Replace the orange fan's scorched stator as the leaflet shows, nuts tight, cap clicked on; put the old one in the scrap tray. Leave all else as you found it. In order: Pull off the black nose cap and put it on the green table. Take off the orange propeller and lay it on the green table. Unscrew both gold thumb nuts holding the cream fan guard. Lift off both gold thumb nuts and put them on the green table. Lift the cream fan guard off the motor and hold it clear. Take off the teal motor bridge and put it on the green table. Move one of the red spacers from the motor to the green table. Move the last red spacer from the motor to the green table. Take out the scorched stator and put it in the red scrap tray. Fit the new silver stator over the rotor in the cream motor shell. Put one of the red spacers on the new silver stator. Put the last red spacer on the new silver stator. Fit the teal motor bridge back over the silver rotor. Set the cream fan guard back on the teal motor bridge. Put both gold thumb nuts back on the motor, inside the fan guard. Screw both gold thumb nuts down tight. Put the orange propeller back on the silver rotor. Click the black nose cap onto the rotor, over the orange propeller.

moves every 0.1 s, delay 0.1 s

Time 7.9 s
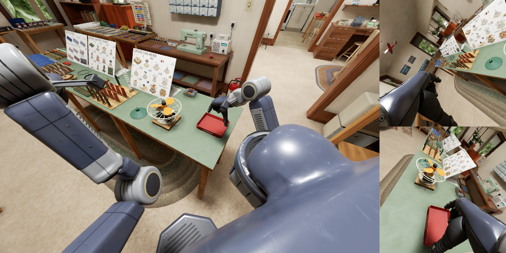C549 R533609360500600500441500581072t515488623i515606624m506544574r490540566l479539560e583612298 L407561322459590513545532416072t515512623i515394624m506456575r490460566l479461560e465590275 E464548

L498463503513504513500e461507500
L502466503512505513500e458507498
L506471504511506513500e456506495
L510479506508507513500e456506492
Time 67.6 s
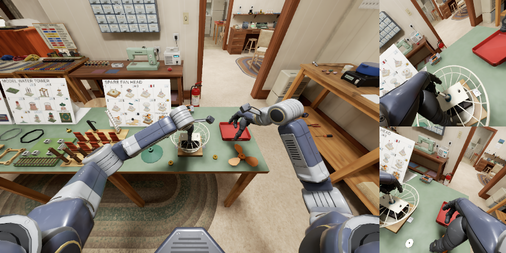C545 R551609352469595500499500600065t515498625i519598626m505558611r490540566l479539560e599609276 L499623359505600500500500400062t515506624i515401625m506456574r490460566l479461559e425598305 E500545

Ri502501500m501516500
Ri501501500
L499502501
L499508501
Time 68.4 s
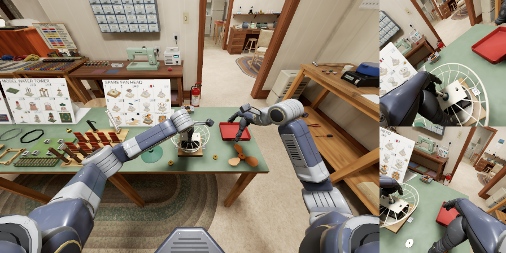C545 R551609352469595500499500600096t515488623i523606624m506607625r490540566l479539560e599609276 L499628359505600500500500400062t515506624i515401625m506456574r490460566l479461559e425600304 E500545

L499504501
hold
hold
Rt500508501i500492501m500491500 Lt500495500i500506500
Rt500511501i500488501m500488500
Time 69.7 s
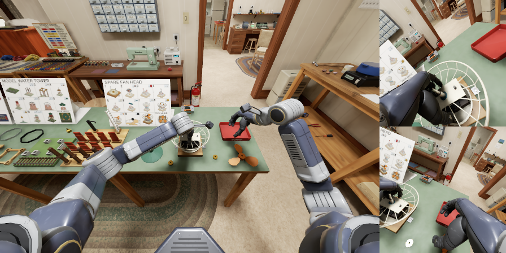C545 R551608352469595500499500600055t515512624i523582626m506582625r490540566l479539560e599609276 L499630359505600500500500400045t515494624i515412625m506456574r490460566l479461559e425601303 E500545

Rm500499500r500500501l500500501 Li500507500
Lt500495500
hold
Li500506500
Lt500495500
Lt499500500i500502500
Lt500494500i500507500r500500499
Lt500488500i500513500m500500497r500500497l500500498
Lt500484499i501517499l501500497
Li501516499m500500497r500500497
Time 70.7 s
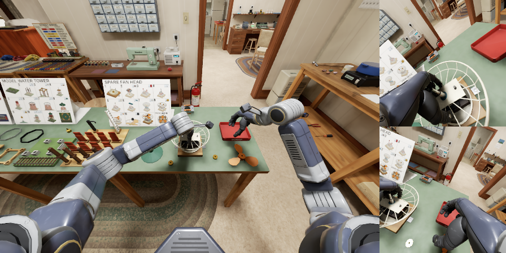C545 R551608352469595500499500600053t515513624i523581626m506581625r490540566l478539560e599609276 L499630358505600500500500400041t515492624i515414625m506456574r490460566l479461559e425601303 E500545

Lt500486499i501516499m500500497r500500497l501499498
Lt500486499i501516499m500500497r500500497l500500498
L499499501m500500497r500500497l500500498
L499495501t500486498i501516498m500500497r500500497l500500498
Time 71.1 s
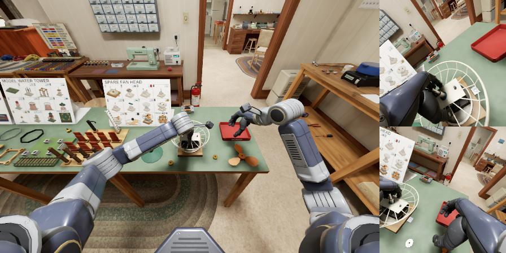C545 R551609352469595500499500600053t515513624i523581626m506581625r490540566l478539560e599609276 L499630358505600500501500400035t515487624i515419625m506456569r490460562l479460556e425601303 E500545

L498492501
L498491501t501485498m500500497r500499498l500499498
L498489501
L498484501
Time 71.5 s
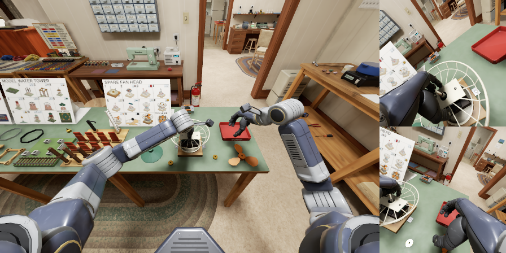C545 R551608352469595500499500600053t515513624i523581626m506581625r490540566l478539560e599609276 L499627359505600500500500400033t515486624i515420625m506456565r491460558l479460553e425600304 E500545

L499480501t501485498i502516498m500499498r499499499l500499499
L500477501
L499475501e506483510
L499475501r500499499e505482510
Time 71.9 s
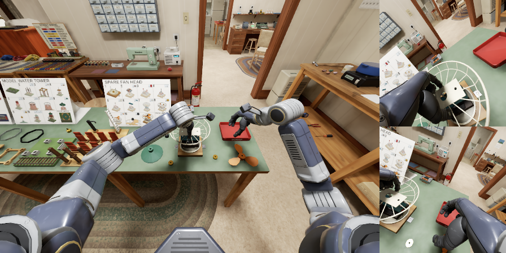C545 R551608352469595500499500600053t515513624i523581626m506581625r490540566l478539560e599609276 L499620359505600500501500400033t515486624i515421625m506455563r490459557l478459552e426596307 E500545

L499481501
L499492501
hold
hold
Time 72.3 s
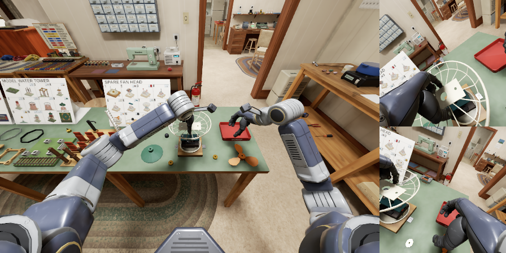C545 R551609352469595500499500600053t515513624i523581626m506581625r490540566l478539560e599609276 L499610359505600500500500400033t515486624i516421625m506455563r490458556l478458551e426591309 E500545

L479498492
R495502502 L460494482
R476505505500500498500 L453493478e467506484
R456509508500500497500 L453493479499500499500e468505482
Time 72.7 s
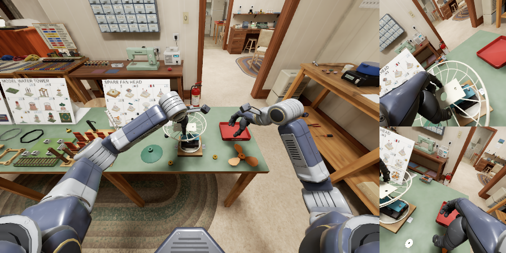C545 R550609352469595500499500600053t515513624i523581626m506581625r490540566l478539560e598609276 L493609356505600500501500400033t515486624i516421625m506455563r490458556l478458551e419593305 E500545

R448512510500500496500 L454494479e470506480
R448513511500500496500 L454495479e472506477
R449512511500500496500 L455497479e473507474
R449511510500500496500 L455499478e474509470
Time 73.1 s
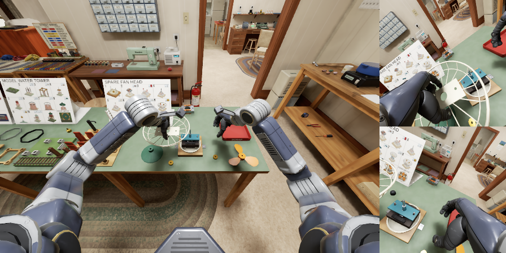C545 R530613356474597500499500600053t515513624i523581626m506581625r490540566l478539560e591608287 L471605345506600500501500400033t515486624i516421625m506455563r490458556l478458551e405597295 E500545

R452512508500500497500 L454501477e476510467
R456512507500500498500 L454502478e478510464
R462512504 L455501478
R469513502 L455501478e479503458
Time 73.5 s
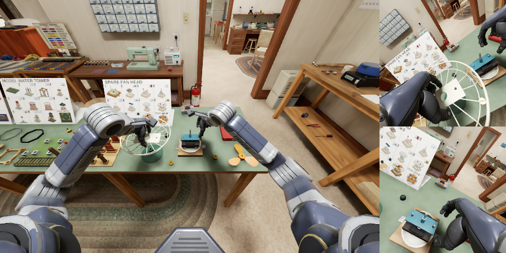C545 R510618359479598499499500600053t515513624i523581626m506581625r490540566l478539560e579605298 L452605334506600500501500400033t515486624i516421625m506455563r490458556l478458551e393602278 E500545

R479515501 L455502478e478498454
R488515501 L455501478e485502453
R495515501 L455501478e495507455
R499515501 L458501480e500508461
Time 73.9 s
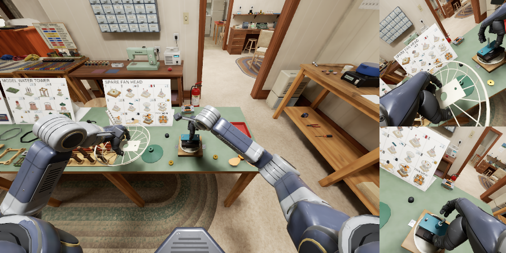C545 R500623359479598499499500600053t515513624i523581626m506581625r490540566l478539560e574606300 L435605325506600500500500400033t515486624i516421625m506455563r490458556l478458551e386605256 E500545

R500515501 L474501488
R499514502 L491502497
R499510502
hold
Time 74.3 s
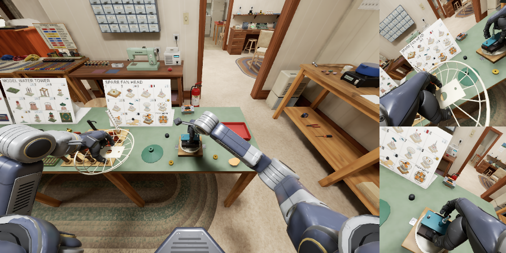C545 R500630360479598500499500600053t515513624i523581626m506581625r490540566l478539560e574609298 L421605318506600500500500400033t515486624i516421625m506455563r490458556l478458551e386608245 E500545

hold
Rm500501500
Rt500504500i500496500m500496500
Rt500505500i500495500m500495500
Ri500495500m500495500
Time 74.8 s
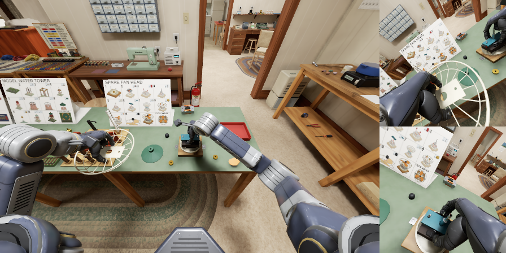C545 R500631360479598500499500600053t515513624i523581626m506581625r490540566l478539560e574609297 L421605318506600500500500400033t515486624i516421625m506455563r490458556l478458551e386608245 E500545

Rt500504500i500495500m500495500
Rt500504500i500494500m500495500
Rt500504500i500494500m500495500
Rt500504500i500497500m500495500
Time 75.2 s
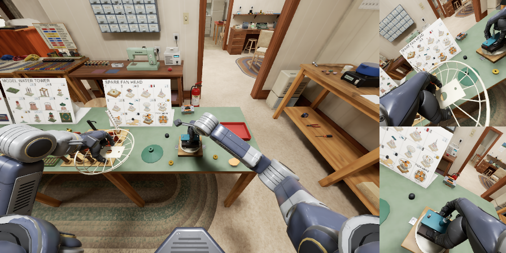C545 R500631360479598500499500600041t515518624i523574626m506574625r490540566l478539560e574609297 L421605318506600500500500400033t515486624i516421625m506455563r490458556l478458551e386608245 E500545

Rt500502499m500499499
Rt500508499i500495499m500497499r500500498l501500498
Rt501514497i500493498m500494498r500500497
R499500500t501514497i499492498r500500497l501500497
R499495501t501515497i499491498m500492498r500500497l501500497
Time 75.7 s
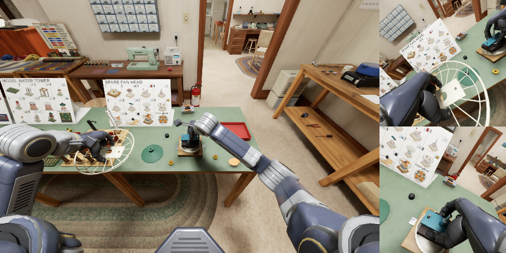C545 R500631359479598500499500600036t515521624i524572626m506572625r490540564l479539558e574609297 L421605318506600500500500400033t515486624i516421625m506455563r490458556l478458551e386608245 E500545

R499488501t501514497r500500497
R499485500r500500497l500500498
R499485501r500500497l500500498
R499482501
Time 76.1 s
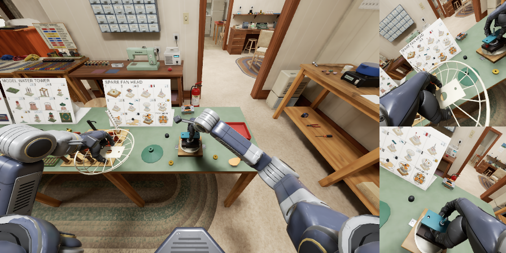C545 R500626359479598500499500600035t515522624i524572626m507572625r490540561l479539555e573607299 L421605318506600500500500400033t515486624i516421625m506455563r490458556l478458551e386608245 E500545

R499479501r500501497l500501498e503488508
R499476501e503486509
R501477500e503488507
R512484494r500501499l500501498
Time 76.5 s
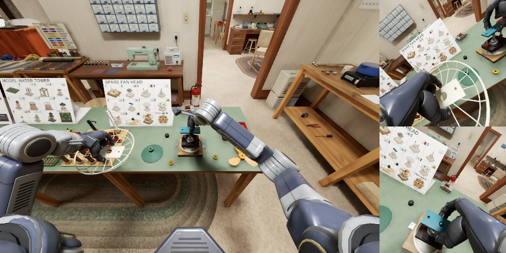C545 R500615359479598500499500600035t515521624i524571625m507571625r490540558l479540553e573602303 L421605318506600500500500400033t515486624i516421625m506455563r490458556l478458551e386608245 E500545

R525492487
R536499481
R543503477r499501499l500501500
R545505476e534517463
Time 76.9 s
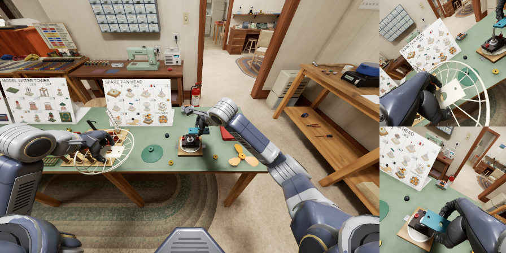C545 R510611354479598500499500600035t515521624i524571625m507571625r490541557l478541551e580603298 L421605318506600500500500400033t515486624i516421625m506455563r490458556l478458551e386608245 E500545

R543507477e531516460
R537514480e523520458
R528523485e513523457
R515536492e503526457
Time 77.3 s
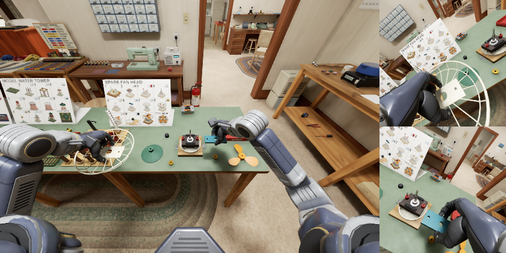C545 R531616343479598500499500600035t515521624i524571625m507571625r490542556l478542551e592611282 L421605318506600500500500400033t515486624i516421625m506455563r490458556l478458551e386608245 E500545

R504546498e494527458
R500548501e489525462
R499543501e489521466
R499536501e490516471
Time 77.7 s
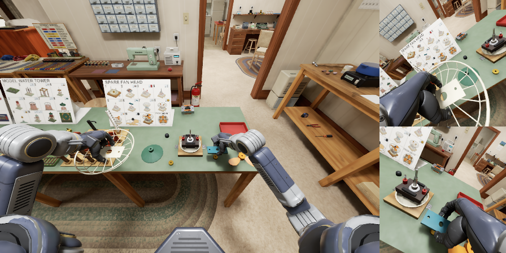C545 R534633341479598500499500600035t515521624i524571625m507571625r490542556l478542551e590622266 L421605318506600500500500400033t515486624i516421625m506455563r490458556l478458551e386608245 E500545

R499529501e491512476
R499521501e493508482
R498513501
R499506502
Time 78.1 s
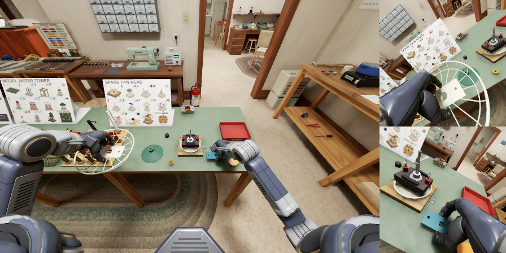C545 R534647341479598500499500600035t515521624i524571625m507571625r490542556l478542551e586628257 L421605318506600500500500400033t515486624i516421625m506455563r490458556l478458551e386608245 E500545

R499502501
R499501501
hold
Rt502511498i499493499m499494498r500501499
R499502501t500504500i500498500m500498500r500501500
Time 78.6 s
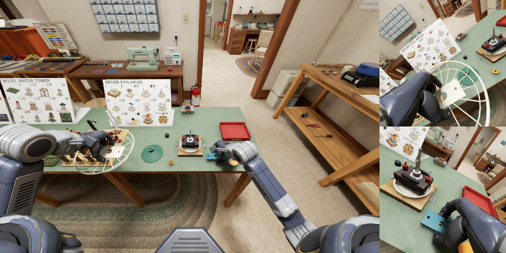C545 R534647341479598500499500600035t515521624i524571625m507571625r490542556l478542551e585628257 L421605318506600500500500400033t515486624i516421625m506455563r490458556l478458551e386608245 E500545

Rt500499500i500501500m500501500r500499500
Rt500498500i500502500m500502500r500499500
R499501501t500497500i500503500m500504500
Rt500496500i500504500m500504500
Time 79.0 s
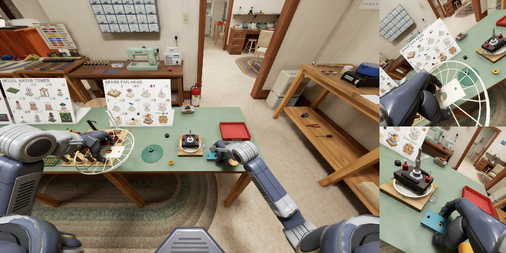C545 R534648341479598500499500600040t515519624i524573626m506573625r490542556l478542551e585628256 L421605318506600500500500400033t515486624i516421625m506455563r490458556l478458551e386608245 E500545

R499497502i500505500m500505500r500500503l501498502
R499487502m500503500r500499504l500499502
R499476501r500499507l500498505
R498469501500500498500l500500504
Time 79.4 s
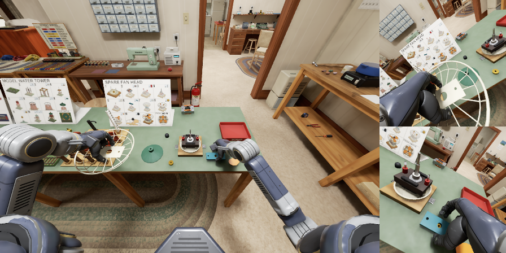C545 R534643341479598500499500600048t515515624i524578626m506578625r490541560l478540553e586627258 L421605318506600500500500400033t515486624i516421625m506455563r490458556l478458551e386608245 E500545

R497466501500500496500r500500504l501500502e513483527
R495464503500500492500r500500502l501500502e513476537
R492464506500500489500r500500502l500500502e507471545
R482473513500500492500
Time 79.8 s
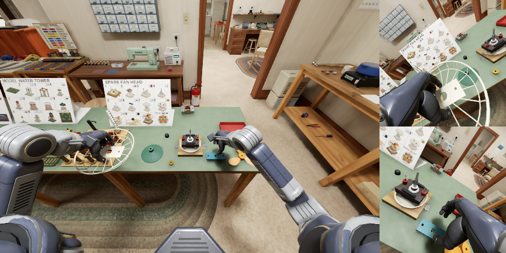C545 R533627342488599500499500600048t515515624i524579626m506578625r490540565l479540557e591619272 L421605318506600500501500400033t515486624i516421625m506455563r490458556l478458551e386608245 E500545

R473485520l500500501
R467495526499500499500
R463500529
R461503530l501499501e478486526
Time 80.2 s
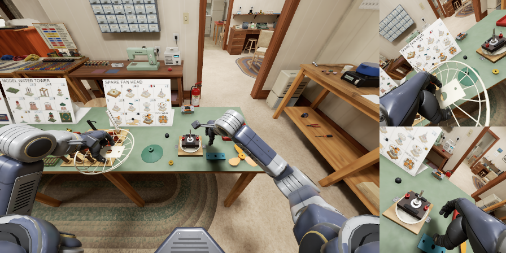C545 R521621351493600499499501600048t515515624i524579626m506578625r490540566l478540559e585609290 L421605318506600500501500400033t515486624i516421625m506455563r490458556l478458551e386608245 E500545

R464503528
R478502517
R493502506
hold
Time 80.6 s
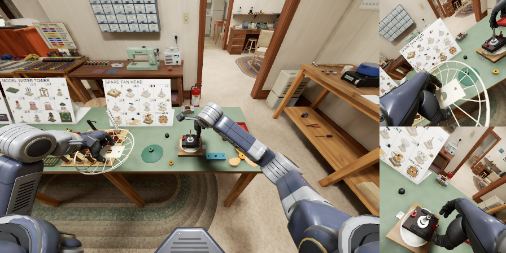C545 R509622359494600499499501600048t515515624i524579626m506578625r490540566l479539559e575604301 L421605318506600500501500400033t515486624i516421625m506455563r490458556l478458551e386608245 E500545

hold
hold
hold
R499505501t500509500i500491500m500491500
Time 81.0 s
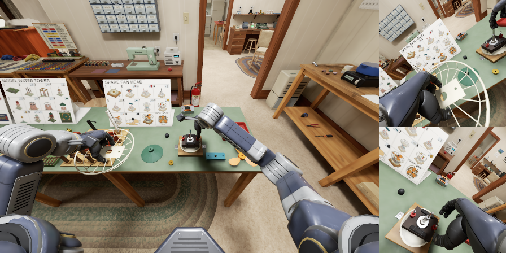C545 R509622359493600500499500600048t515515624i524579626m506578625r490540566l479539559e575604300 L421605318506600500500500400033t515486624i516421625m506455563r490458556l478458551e386608245 E500545

R499509501t500502500i500498500m500499500
R499511502t500507499i500496499m500497499r500500499l500500499
R499512502t500504500i500493500m500494500r500499500l500500501
R499511501i500495500m500495500r500500501l500500501
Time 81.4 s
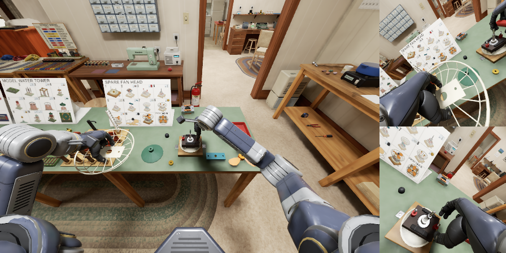C545 R509625360493600500499500600037t515521624i524573625m506574625r490540566l479539559e575605299 L421605318506600500500500400033t515486624i516421625m506455563r490458556l478458551e386608245 E500545

R499511501t499503500i500495500m500495500r500500501
R499511501t499501500i500499500m500499500
R499512501t500505499i499496499m500497499r500500499l500500499
R499512501t500502500i500499500m500498500
